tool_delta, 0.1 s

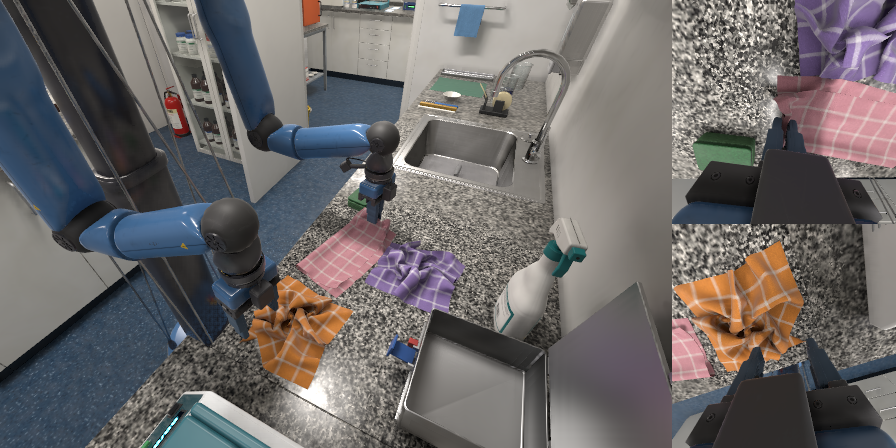R -142 504 314, 0 100 0, -61 0 -79, 61. L 105 532 633, 1 100 0, -62 0 -79, 9. Base. Camera 580, 0 66 75, 100 -1 0

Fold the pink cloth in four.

R500500500 L499538466500501502491 B500500500
